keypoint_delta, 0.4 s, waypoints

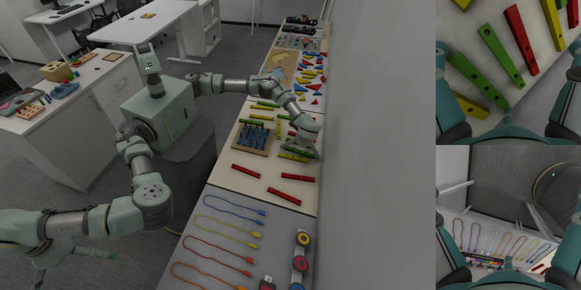R -446 641 140, 0 100 0, 50 0 87, 142, tips 0 -108 127, 96 55 129, -96 55 129. L 393 807 697, 22 87 45, 39 -50 77, 142, tips 0 101 134, 88 -51 134, -88 -51 134. Base. Camera 838, -4 75 66, 100 5 0

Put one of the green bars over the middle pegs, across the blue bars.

R500500500500499501500500501t500499499i500500500m500500500 L500500497497499503501501502t500482512i488507510m513507510 B500500500
